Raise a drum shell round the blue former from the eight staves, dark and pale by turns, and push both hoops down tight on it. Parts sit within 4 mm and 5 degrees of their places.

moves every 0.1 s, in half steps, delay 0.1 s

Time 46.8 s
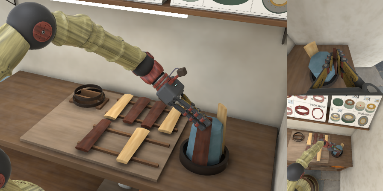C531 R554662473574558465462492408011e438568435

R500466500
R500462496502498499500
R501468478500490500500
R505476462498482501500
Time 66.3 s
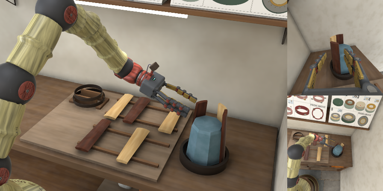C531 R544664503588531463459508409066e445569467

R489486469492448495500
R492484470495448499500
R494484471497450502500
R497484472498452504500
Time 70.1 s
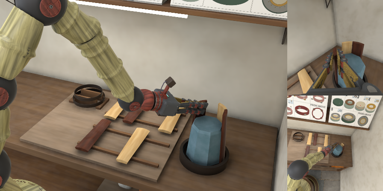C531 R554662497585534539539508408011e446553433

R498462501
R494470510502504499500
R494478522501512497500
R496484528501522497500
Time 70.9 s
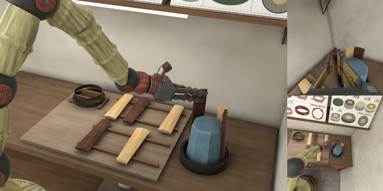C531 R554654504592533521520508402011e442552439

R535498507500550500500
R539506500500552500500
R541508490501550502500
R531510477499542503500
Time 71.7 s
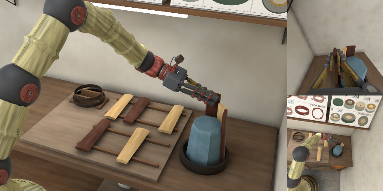C531 R565656503588535467463506407011e452567460

hold
hold
hold
R502496496
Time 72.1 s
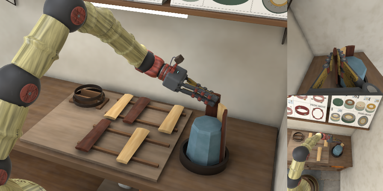C531 R565656502588535467462506408011e452567460

hold
hold
hold
R497498488499500498500
R493500481
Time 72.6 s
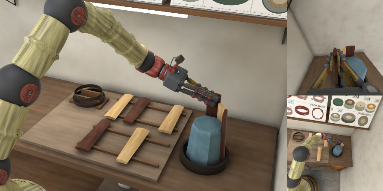C531 R565656502588535467463506408011e452567460

R492506479
R495510484
R497518490
R500520496
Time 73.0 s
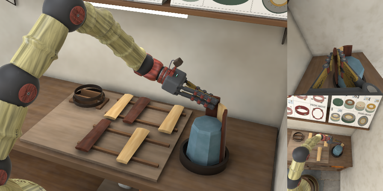C531 R564658499588534467463506407011e452566459

R499518498
R499510498
R499504498
hold
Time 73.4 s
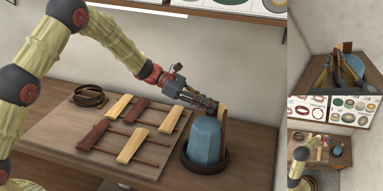C531 R564662499588534467463506407011e453568461

hold
R501498497500500500540
R501498497500500500540
R500498496500500500540
R500498496500500500540
R501496497500500500540
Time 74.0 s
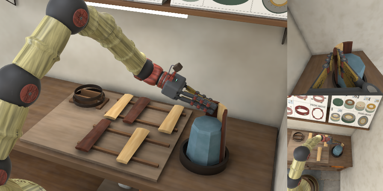C531 R564663499588534467463506407014e453569461

R501496497500500500540
R499496498500500500537
hold
hold
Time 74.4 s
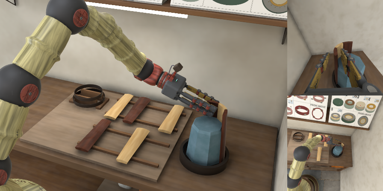C531 R564663499588534466463506407042e453569461

hold
hold
hold
R490494499
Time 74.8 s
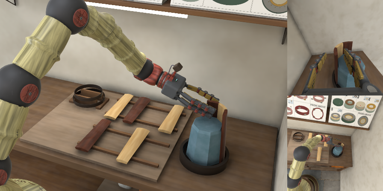C531 R564662499588534466463506407066e453569461

R474488506
R459482513
R455480515
R457482514504506502500
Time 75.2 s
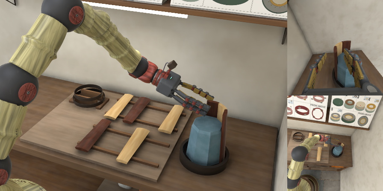C531 R558660501588534467463506407066e450567461

R460488515507514508500
R463498520513524511500
R466512525522534513500
R469526530528540516500
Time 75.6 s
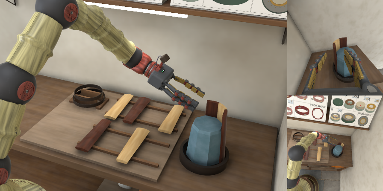C531 R550659505582541459451510413066e447566463

R475536536534542517500
R480540537539544519500
R485540537542542519500
R487540538543540521500
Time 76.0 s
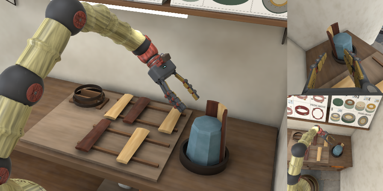C531 R545667513561561450426521436066e450573470

R488540539544540523500
R489540544546540522500
R492540545544538520500
R491538547544538520500
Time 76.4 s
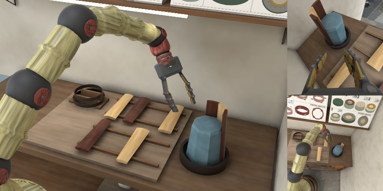C531 R542676523537583458409524467066e457579472

R489536548544540520500
R490536550544542520500
R488536551542544519500
R488536551539544519500
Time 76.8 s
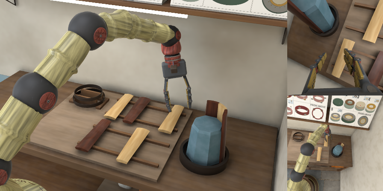C531 R540684533515596477401516502066e463584472

R489536548535542516500
R493534539528536511500
R493534527521530508500
R495528515514520504500
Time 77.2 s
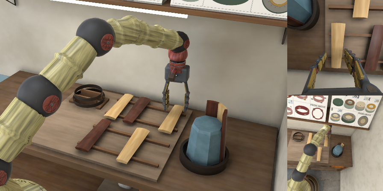C531 R538692543501600496405503531066e468589471

hold
R501500497503502501500
hold
R501498497
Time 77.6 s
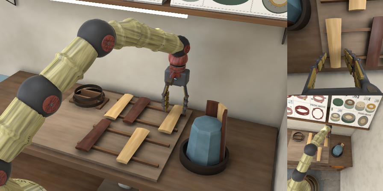C531 R537695545500600500407500537066e469589471

R501504497
R501516497
R501524497
R501522497
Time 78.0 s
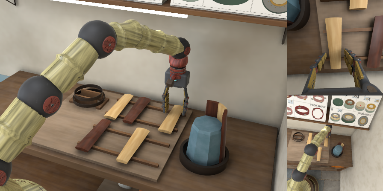C531 R537698545500600500407500537066e470590471

R501512497
hold
R499498498
hold
hold
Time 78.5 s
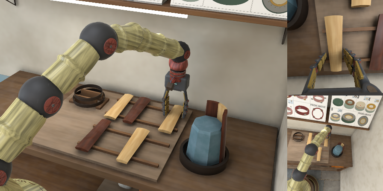C531 R538700545500600500407500537066e471592472

hold
R500496496503500501470
hold
R500496496500500500500
hold
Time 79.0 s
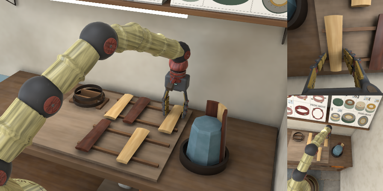C531 R538701545500600501407499537066e471591472

hold
hold
hold
hold
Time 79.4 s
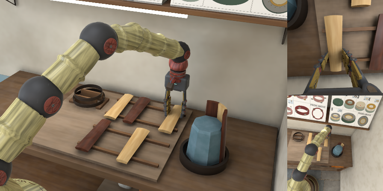C531 R538701545500600501407500537049e471592472

hold
hold
R499494498
R499480498
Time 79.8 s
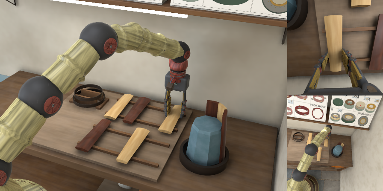C531 R538701545500600501407500537048e471592472

R501466497
R500462496
R498466492503498501500
R489452486511496503500
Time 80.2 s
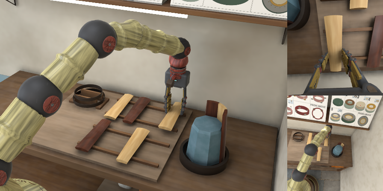C531 R538696545500600501407500537048e470590471

R482432473523494503500
R474420460532494502500
R470426446537494504500
R471438443541492506500
